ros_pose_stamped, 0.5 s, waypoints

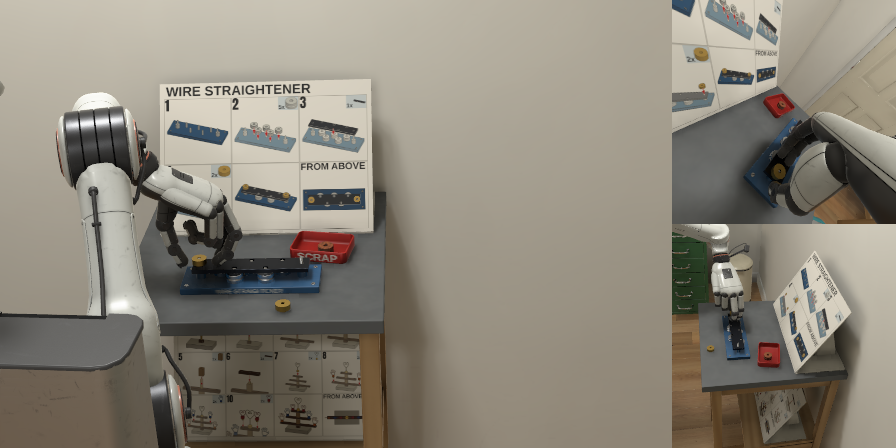R 670 68 60, -1 0 -100, 27 -96 0, 43, tips 21 36 176, 30 103 178, 9 97 178, -14 58 90, -31 56 84. Camera -1057 -428 994, 89 13 -45, 12 -99 -4
pose: {position: {x: 0.6697, y: 0.0679, z: 0.0597}, orientation: {x: 0.991, y: 0.136, z: -0.003, w: 0.001}}
gripper: {position: 0.0431}
thumb: {thumb_x: 0.0213, thumb_y: 0.0356, thumb_z: 0.1762}
index: {index_x: 0.0302, index_y: 0.1027, index_z: 0.1776}
middle: {middle_x: 0.0086, middle_y: 0.0973, middle_z: 0.1775}
ring: {ring_x: -0.0142, ring_y: 0.0579, ring_z: 0.0900}
little: {little_x: -0.0305, little_y: 0.0555, little_z: 0.0836}

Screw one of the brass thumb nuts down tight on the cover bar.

pose: {position: {x: 0.6735, y: 0.0706, z: 0.0605}, orientation: {x: 0.974, y: 0.225, z: 0.006, w: 0.000}}
gripper: {position: 0.0403}
thumb: {thumb_x: 0.0216, thumb_y: 0.0353, thumb_z: 0.1762}
index: {index_x: 0.0332, index_y: 0.0967, index_z: 0.1776}
middle: {middle_x: 0.0093, middle_y: 0.0974, middle_z: 0.1775}
ring: {ring_x: -0.0141, ring_y: 0.0568, ring_z: 0.0939}
little: {little_x: -0.0296, little_y: 0.0555, little_z: 0.0842}
